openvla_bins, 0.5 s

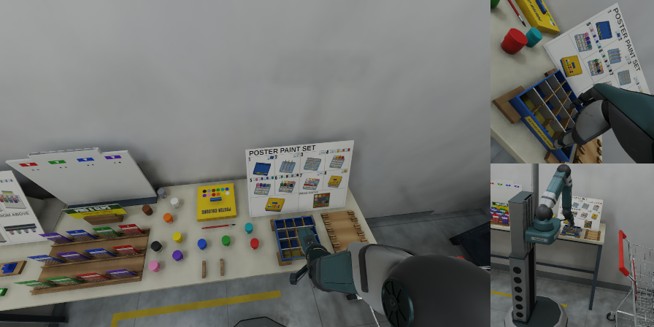R 222 293 743, 27 51 82, -16 -81 56, 42, tips 15 9 127, 19 89 128, 5 42 99. Base. Head 83 52. Camera 825, 0 -62 -78

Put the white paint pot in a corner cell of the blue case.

128 128 128 128 128 128 191 128 123 126 126 131 127 128 130 121 128 128 128 128 128
